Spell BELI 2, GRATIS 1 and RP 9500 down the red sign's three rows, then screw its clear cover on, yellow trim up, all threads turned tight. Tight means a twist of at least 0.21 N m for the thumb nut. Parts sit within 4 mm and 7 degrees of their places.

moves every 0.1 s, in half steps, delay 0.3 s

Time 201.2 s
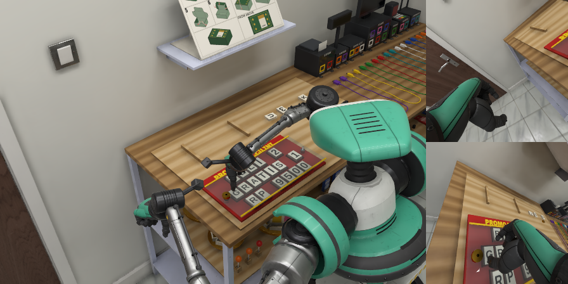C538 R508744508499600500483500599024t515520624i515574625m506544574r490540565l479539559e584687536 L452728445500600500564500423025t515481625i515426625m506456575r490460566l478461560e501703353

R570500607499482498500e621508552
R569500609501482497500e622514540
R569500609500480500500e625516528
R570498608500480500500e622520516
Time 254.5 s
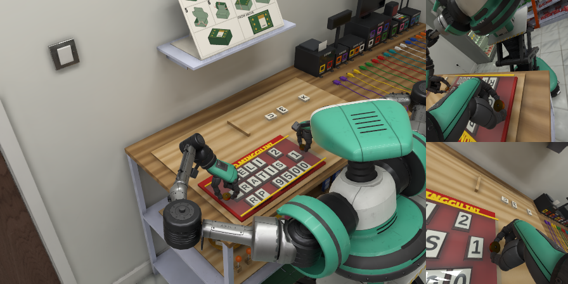C538 R573753557499600500490500600010t511530623i517565625m507545563r490542556l478542551e658693549 L500752497500600500401500514014t519473624i516433624m506455563r490457556l478459551e473701423

R503502496499524498500t504499500i499502500 L503482501t498503501i499499501m500501505r500503503l500501504
R501502497t503499500i499502500 L503486501i499498501m500501506r500502506l500501503
R500500500t502498500i500503500 Lm500500506l501501506
R500496500t502493500i499506500m500499503r500499502l500499502 Lm500500506r500500503
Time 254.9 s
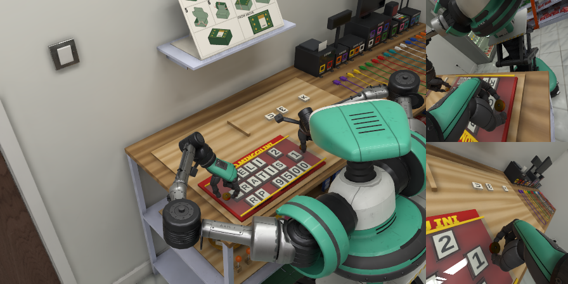C538 R574753557500600500534500594012t510528623i517566625m507545563r490542556l478542551e647689551 L500750497500600500401500515021t517478624i516429624m506455564r490458557l478459552e473700423

R500488500t503492501i499508500m500499506r500499504l501498503 Lm500500505r500500502l501501504
R500484500t503495501i499505500m499500507l501498505 Lm500500502r500500502l500500502
R500484500i499501500m499500506r500499506l500499504 Lm500500502r500500502l500500501
R500488500m500500505 Lr500500502l500500501
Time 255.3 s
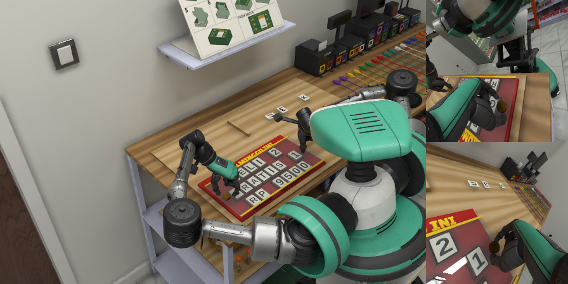C538 R574753557500600500536500593019t513524623i516571625m507544564r490542557l478541552e647689551 L500749498500600500401500515023t516480625i515427625m506456571r490460562l479460558e473700423

R500492500m500500504r500499505l500500502 Lr500500502
Rr500500502l501500502
Rr500500502
Rm500500501l501500502
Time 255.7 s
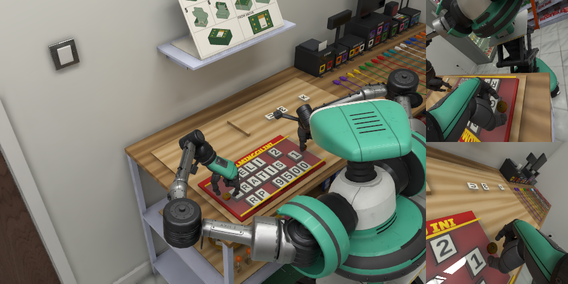C538 R574750557500600500536500593023t515520624i515574625m506543572r490540563l478540557e647688551 L500749498500600500401500515023t516480625i515427625m506456574r490460565l479461559e473700423

Ri500501501
Rt500494501i501507502m500500509
Rt500483502i502517502m499507527
Rt500473500i506525499m498532546
Rt500474498i504522498m500553541
Ri503514497m501550523
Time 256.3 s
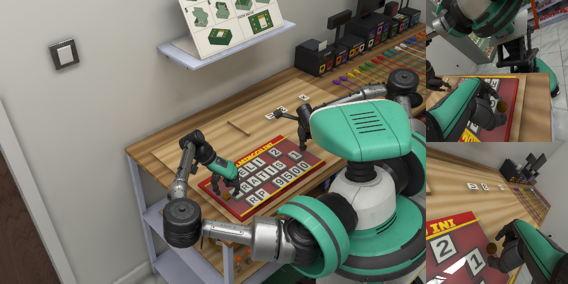C538 R574749557500600500536500593028t515518625i515578627m506543579r490540566l479539559e647688551 L500749498500600500401500515023t516480625i515427625m506456574r490460566l479461560e473700423

Rt500492498i504507498m501532505
Rm501517500
hold
Ri501500500m500500501 Li500499501
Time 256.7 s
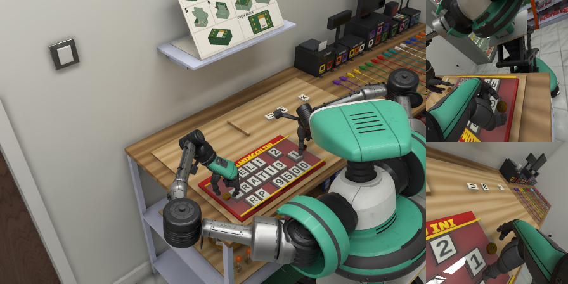C538 R574750557500600500536500593090t515491624i520602625m505589625r490540566l479539559e647688551 L500749498500600500401500515023t516480625i515427625m506456574r490460566l479461560e473700423

R500500500500492500500t500505501i500490501m500490500 L500494500t499502500i500497501
R500500500499480498500t500511501i500484501m500488500 L500486500i500498500
R502498499499460498500t500513501i500485501m500489500 L499470498500498500500
R502498499500440500500t500513500i500488500m500488500 L498452496500496500500t500499500i500501500e502478495
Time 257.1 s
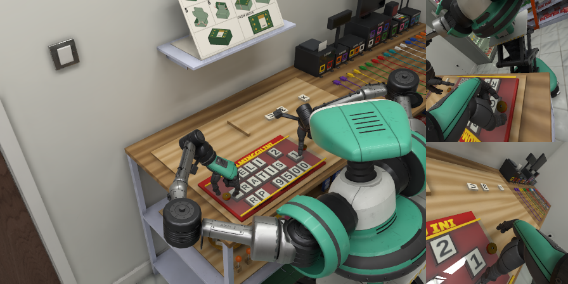C538 R574750557500600500535500594096t515488623i524605624m506604626r490540566l479539559e648688551 L500749498500600500401500515023t516480625i515426626m506456574r490460566l479461560e473700423

R502498499501420502500t500512500i500487500m500488500 L489442485500482500500t500504500i500496500
R502500499501404502500t500513500i500488500m500488500 L475440470500460500500t500510500i500490500
R502500499501396502500t500513500i500489500m500488500 L459456455500440500500t500516500i500485500
R500498500501394502500t500511500i500495500m500495500 L450474444500428500500t500518500i500483500
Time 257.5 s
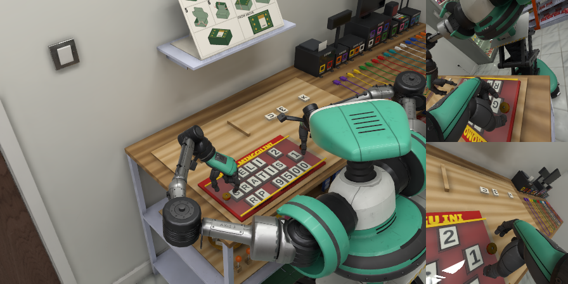C538 R574749557501600500501500600069t515503624i524586625m506588625r490540566l479539559e660693548 L499741497500600500401500512025t515481625i515425626m506456574r490460566l479461560e473697421

R500498500501396502500t500503500i500497500m500495500 L446490441500424500500t500518499i500483499
R500498500501398502500t500503500m500497500 L446492441500424500500t500517498i500484498
R501498502499402503500t500499500m500499500 L450492444500426500500
R501498502499404503500t500506499i500496499m500497499r500500499l500500499 L450492446498428501500
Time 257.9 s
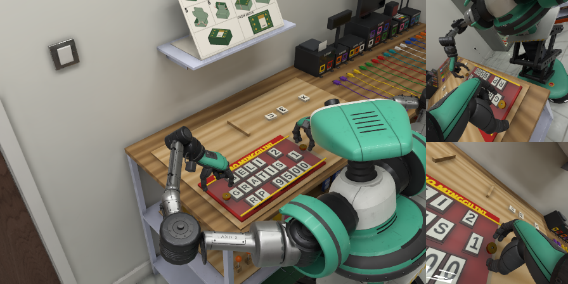C538 R574750557501600500432501573043t515517624i524574625m506576625r490540566l479539559e678703538 L490733487500600500406500467051t515498625i515407626m506456574r490460566l479461560e473698398

R499498503499402503500t500502500i500499500m500499500r501500500l500499500 L450492444498426501500
R499500503501398502500t500506499i500497499m500496499r500500499 L449492442501424502500
R498498501501396502500t500500501i500502500m500501500r500500501l500500501e449468537 L446492441501422502500e526514452
R498498501501394502500t500499500m500501500 L446490441500422500500e549528435
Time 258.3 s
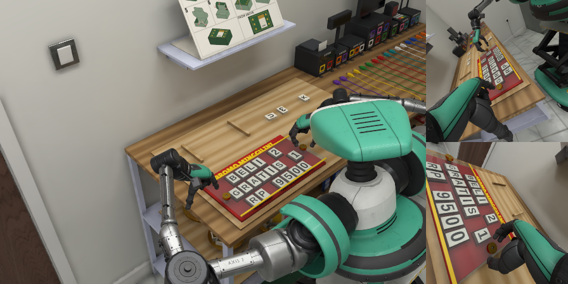C538 R574749557501600500400501509038t515520624i524572625m506573625r490540566l479539559e679704537 L479732475500600500437500422072t515512623i515394624m506456574r490460566l479461560e480702377

R499498503501394502500i500502501 L445492439501420502500e547530440
R499504498500394500500t500499500e452488525 L447492439500420500500e544528453
R499506498502398499500e410478535 L449492442500424500500e536520463
R498512501501404497500 L454494449498432501500e531512472
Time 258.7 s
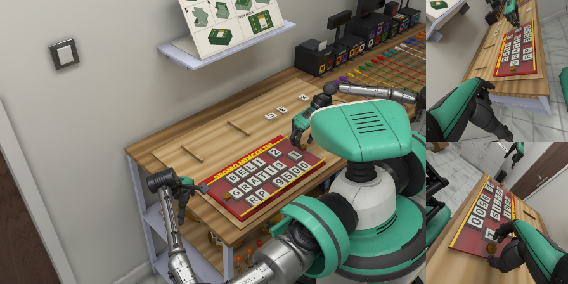C538 R574749558500600500422500437037t515521624i524573625m506573625r490540566l478539560e666698546 L468730462500600500491500400072t515513623i515394624m506456574r490460566l479461560e490708362

R498514501501416497500t500501500i500499500 L460496457498442501500e519506480
R499516498500436500500t500507499i500496499m500497499r500500499l501500499 L469500466498454501500e514506487
R500512500500460500500t500501500i500499500m500499500l501500500 L477498475501466502500e509504491
R501510502502482499500t501507499i500496499m500497499r500500498l500500499 L486496484501478502500e504502494
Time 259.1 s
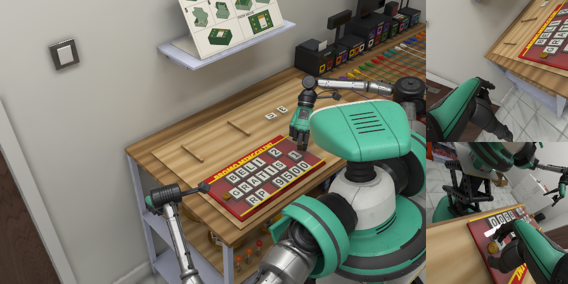C538 R574751557500600500484500401038t515520624i524573626m506573625r490540566l478539560e649695552 L457729450500600500543500410072t515512623i515394624m506456574r490460566l479461560e497711356

R502508499502494499500t500498501i500501501m500500501r500500501l500500501 L493498490498488501500e501500497
R500508500r500500501 Le497500499
R500510500r500500501
R501510502t499497500i500502500 L501500502500500500500
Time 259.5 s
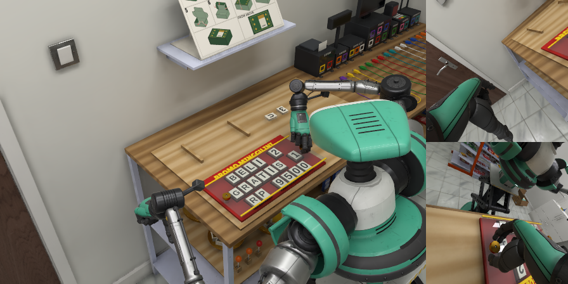C538 R574753557500600500510500400031t515525624i524571625m506571624r490540565l479539559e644695553 L452728445500600501563501422072t515512623i515394624m506456574r490460566l479461560e499712355

Rt499496500l500500499
Ri500503500
hold
Rt499496501i501504501
Rt499495501
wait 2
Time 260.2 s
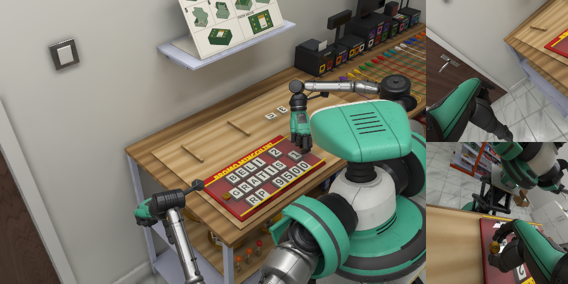C538 R573753557500600500510500401033t515523624i524570625m506572625r490540566l478539559e644695553 L452729445500600500564500423072t515512623i515394624m506456574r490460566l479461560e499712355

Rt498495501i500504501 L500500504
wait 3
R501504502i501505501
R501498502t499495501
R502496504t499496500
Rt500499500i500502500
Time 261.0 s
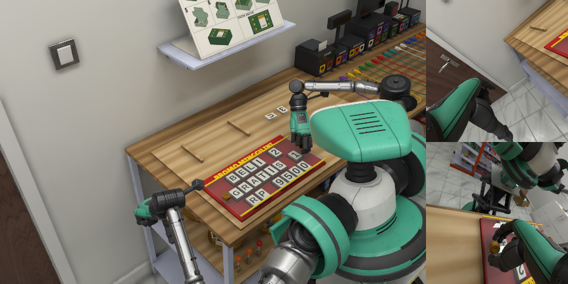C538 R574753557500600500510500401035t514522625i524571626m506572625r490540566l478539559e644695553 L452729445500600500564500423072t515512623i515394624m506456574r490460566l479461560e499712355

R502498499500500500500t501503499i499498499
Rt501506499i499494499m500497500
R500500500t501512500i500488500m500491500
Ri500490500m500492500
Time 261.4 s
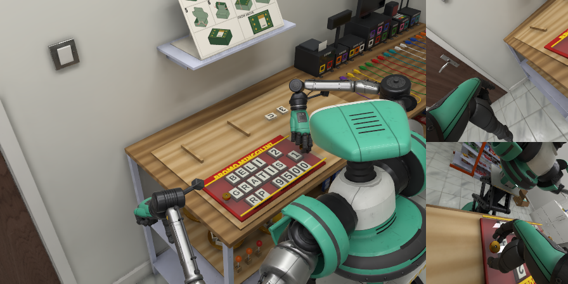C538 R574753558500600500510500400039t514519625i524575626m506572625r490540566l478539559e644695553 L452729445500600500564500423072t515512623i515394624m506456574r490460566l479461560e499712355

Rt501511498i499495499m500495498r500500499
Rt502522492i498490496m500489495r500500497l501500498
Rt504531486i498486494m499485492
Rt504534484i498483494m499483492r500500497l501500497
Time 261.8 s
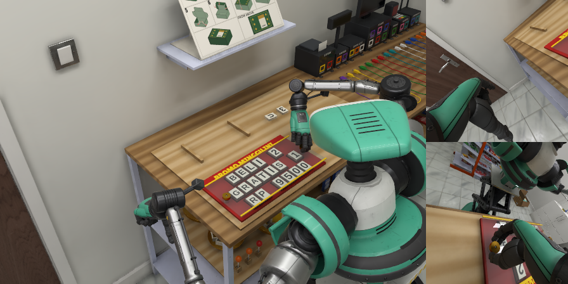C538 R574753558500600500510500401022t515529625i524566626m506566626r490540566l478539559e644695553 L452729445500600500564500423072t515512623i515394624m506456574r490460566l479461560e499712355

Rt505535483i497482493m499482491r500500497
Rt505537482i497479492m500479491r500500497l501500498
Rr500500497l500500498
Rt505536482r500500497l500500498 L500500500
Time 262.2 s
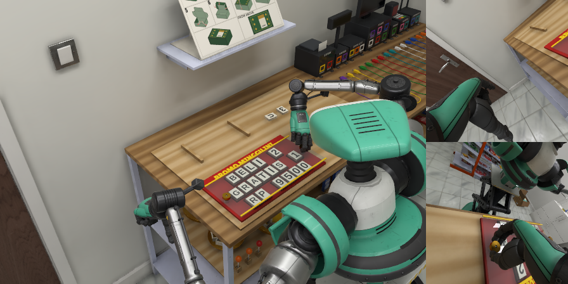C538 R574753558500600500510500400018t515532623i524565625m505565624r490540563l479539556e644695553 L452729445500600500564500423072t515512623i515394624m506456574r490460566l479461560e499712355

R502498499500502500500t504533485i496483494m498481492l500500498
R503498501500510500500t504531486i496485495m498483493r500501497l500501498
R502498499500524500500t504528488i496486496m498484494l500501498
R500498500500544500500t504526489i497487496m499485494
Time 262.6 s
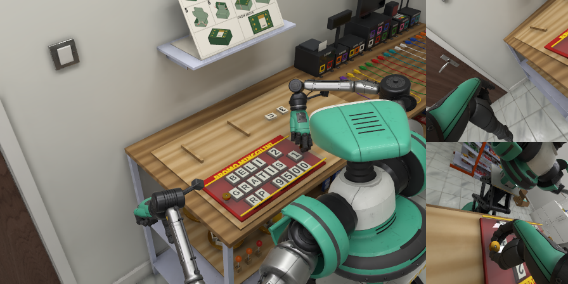C538 R574753558500600500509500400018t515531624i526564625m507564625r490540559l479539554e644695553 L452729445500600500564500423072t515512623i515394624m506456574r490460566l479461560e498712355

R500498500500562500500t504525490m499486494r499501499l500501499e553504486
R500500500500578500500t504524491i497487496l500501499
R501500502498588501500t504522492i497488496m500487495r500501499
R501498502499586503500r500502499l500501499e577512471
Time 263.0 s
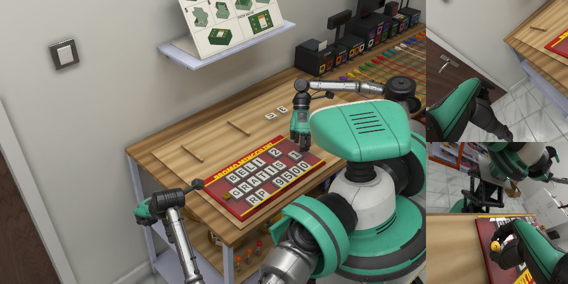C538 R574753558500600500486500401018t515532624i525564625m505564625r490541557l479540552e648696552 L452729446500600500564500423072t515512623i515394624m506456574r490460566l479461560e498712355

R501498502501580502500m500488495
R500498500500562500500
R500498500498542501500t507522492
R499498503500524500500t509523492m500487494
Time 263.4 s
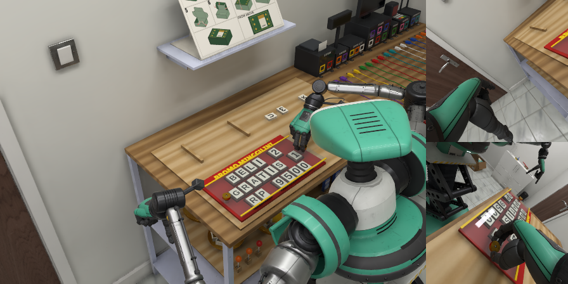C538 R574753558500600500426500432018t512531624i524564625m506564625r490542556l478542551e666699545 L452729445500600500564500423072t515512623i515394624m506456574r490460566l479461560e498712355

hold
hold
Rt511524491m499486494
hold
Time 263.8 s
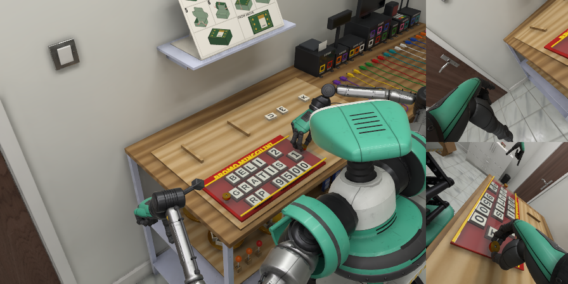C538 R574753557500600500414500449018t511531624i524564625m506565625r490543556l478542551e671700543 L452729445500600500564500423072t515512623i515394624m506456574r490460566l479461560e498712355

hold
R501500502500510500500
R501500502500522500500
R501498502500538500500t511524490i497487495
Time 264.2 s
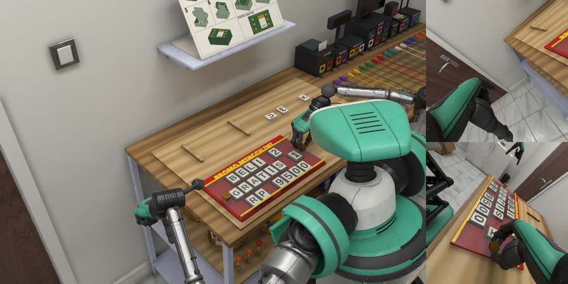C538 R574753558500600500414500449018t511531624i524564625m506564625r490543556l478542551e671700543 L452729445500600500564500423072t515512623i515394624m506456574r490460566l479461560e498712355

R502498499500550500500
R501498497500546500500t512524491i497485495m501491496
R501498497500534500500t512525490i497483494
R501498497500520500500t513526489m500490495
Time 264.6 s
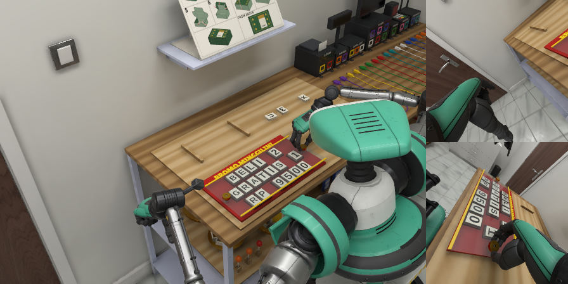C538 R574753558500600500404500472016t511532623i525566625m505561624r490543556l478542551e675703540 L452729446500600500564500423072t515512623i515394624m506456574r490460566l479461560e498712355

Ri496483494
R499498498500504500500t514526490
hold
R500498500
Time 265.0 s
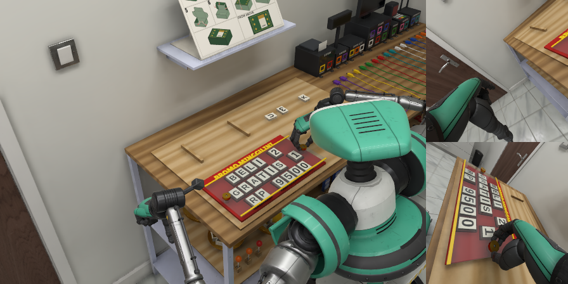C538 R574753558499600500401500487017t511532623i526565625m506562624r490543556l478542551e678704538 L452729446500600500564500423072t515512623i515394624m506456574r490460566l479461560e498712355

Rt515526490i495484495m500490496
R500498500499500498500t512519493i497488496m500493497
R500498500500492500500t503507498i499496499m500497499
R500500500500486500500t494500500i501501500m500500499
R500500500500484500500t494499500i500502500m500501500
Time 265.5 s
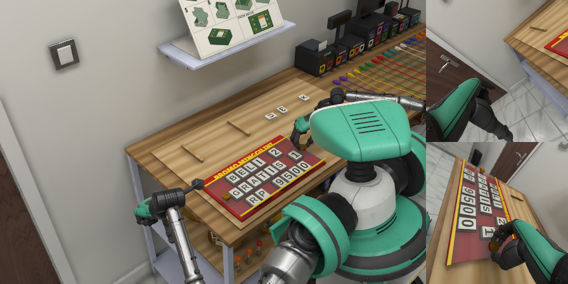C538 R574753558500600500401500488017t516531624i525565625m505562624r490543556l478542551e678704538 L452729445500600500564500423072t515512623i515394624m506456574r490460566l479461560e498712355

R500498500500484500500t495499500i500502500m500502500
R500500500500488500500t498498499i500502500m500502500
Rt499494499i500505500m500506500r500499501l500499501
R502494499500498500500t502488500i499509500m501512500r500497503
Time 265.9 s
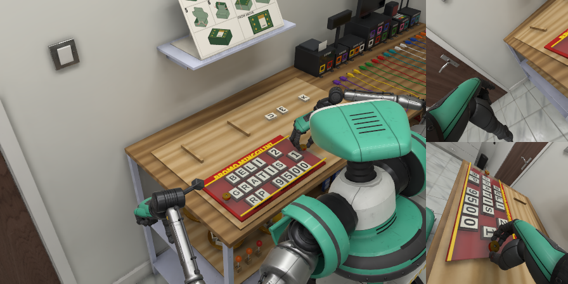C538 R574753558500600500402500479021t514529624i526566625m505563624r490543556l478542551e676704539 L452729445500600500564500423072t515512623i515394624m506456574r490460566l479461560e498712355

R502488499t502491501i498507500m501510501r500498506l501498505
R500480500t503495501i498503500m501505501l501499503
R500474500l501499506
R500478500r500500502
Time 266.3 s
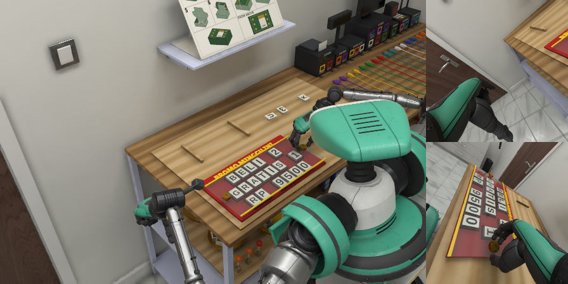C538 R574752558500600500404500473037t512521624i526573625m505572625r490541558l478541552e676703539 L452729445500600500564500423072t515512623i515394624m506456574r490460566l479461560e498712355

R500486500r500500502l500499504
R500492500r500500502l500500502
Rr500500502l500500501
Rr500500502
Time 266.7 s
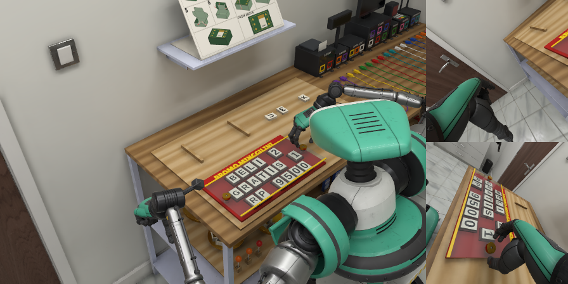C538 R574748558500600500404500474041t515518624i524575625m506575625r490540563l479540558e676702539 L452729445500600500564500423072t515512623i515394624m506456574r490460566l479461560e498712355

Rr500500502
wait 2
R500500500500488500500t501503500i500499500m500498500
R499500498502474499500t501508499i499497500m500496499r500500498l501500499e485488511
R499500498502454499500t500503500i500499500m500499500r500499500l501500500
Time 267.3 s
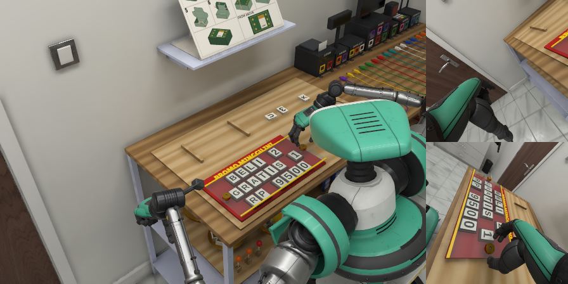C538 R574747558500600500404500474041t515518624i524575625m506575625r490540566l478539559e676702539 L452729445500600500564500423072t515512623i515394624m506456574r490460566l479461560e498712355

R499498498500434500500t500499500r500500501
R499500498500416500500r500500501e437472536
R500500500500406500500 Le498504501
R499504498502402499500e418472536
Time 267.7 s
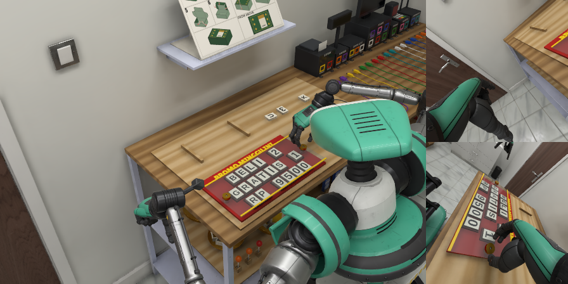C538 R574747558500600501410500456034t515524624i523573625m506572625r490540565l479539559e672700542 L452729446500600500564500423072t515512623i515394624m506456574r490460566l479461560e499711355

R499512498502402499500
R497510499501406502500
R501520497500416500500t500502500i500498500m500498500e429494518
R502520499502436499500t500505499m500498499r500500499e443492511
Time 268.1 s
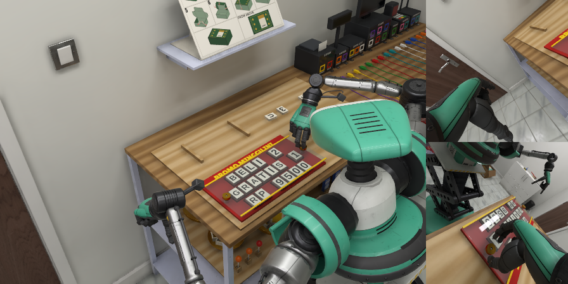C538 R574748557500600500465500406038t515520624i524573625m506573625r490540566l479539559e653694551 L452729446500600500564500423072t515512623i515394624m506456574r490460566l479461560e499712355

R500518500502456499500t500502500m500498500r499500500 Le498502501
R500512500500476500500t500505499i500498499m500497499r500500499
R500506500t500499500i500499500m500500501r500500501
Rm500501500
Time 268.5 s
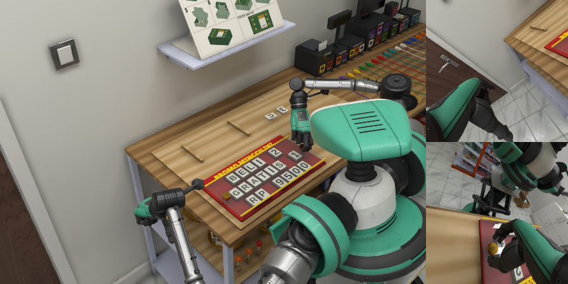C538 R574752557500600500520500402034t515523624i524572625m506571625r490540566l479539559e642694553 L452729446500600500564500423072t515512623i515394624m506456574r490460566l479461560e499711355

R501498497502500499500i500501501
Rt500499501
R500500500
hold
